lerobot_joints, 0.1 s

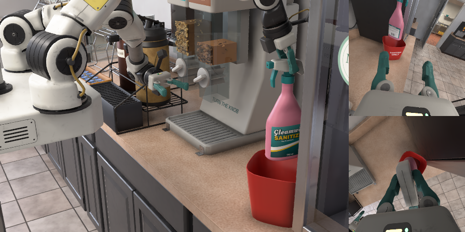R joints -12 41 -40 79 -144 -48 -21, 605 -315 428, 37 -8 -93, -24 -97 0, 23. L joints -34 74 -43 105 -53 -115 -152, 464 30 298, 17 -98 -12, -98 -17 1, 72. Torso joints 965. Camera -171 -1146 742, 44 82 -37, 87 -48 -3
{"right_j1.pos": -12.3, "right_j2.pos": 41.3, "right_j3.pos": -40.1, "right_j4.pos": 78.9, "right_j5.pos": -144.4, "right_j6.pos": -48.4, "right_j7.pos": -21.0, "right_grip.pos": 32, "left_j1.pos": -33.8, "left_j2.pos": 74.5, "left_j3.pos": -43.4, "left_j4.pos": 104.9, "left_j5.pos": -53.4, "left_j6.pos": -115.4, "left_j7.pos": -152.3, "left_grip.pos": 100, "t1.pos": 965.0}

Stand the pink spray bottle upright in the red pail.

{"right_j1.pos": -12.4, "right_j2.pos": 41.1, "right_j3.pos": -40.2, "right_j4.pos": 79.2, "right_j5.pos": -144.4, "right_j6.pos": -48.2, "right_j7.pos": -21.1, "right_grip.pos": 19, "left_j1.pos": -33.8, "left_j2.pos": 74.5, "left_j3.pos": -43.5, "left_j4.pos": 105.0, "left_j5.pos": -53.5, "left_j6.pos": -115.5, "left_j7.pos": -152.4, "left_grip.pos": 100, "t1.pos": 965.2}
